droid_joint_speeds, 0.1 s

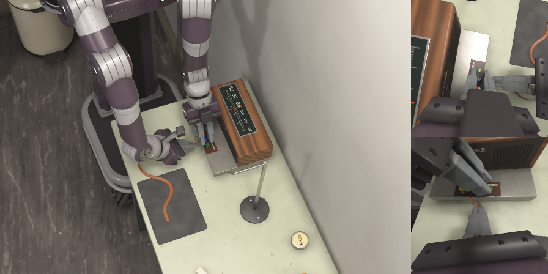R joints -5 81 22 62 74 49 20, 442 7 22, -10 72 -68, 99 13 -1, 1. L joints -23 57 36 90 17 -32 3, 450 58 50, 47 -4 -88, -7 -100 1, 16. Torso joints 854. Camera 1291 -375 1782, -43 22 -88, 41 91 3

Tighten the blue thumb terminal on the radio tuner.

[0.00, 0.00, 0.00, 0.00, 0.00, 0.00, 0.00, 1.00, -0.38, 0.37, -0.64, -0.06, 2.52, 0.26, -0.40, 0.83, 0.000]
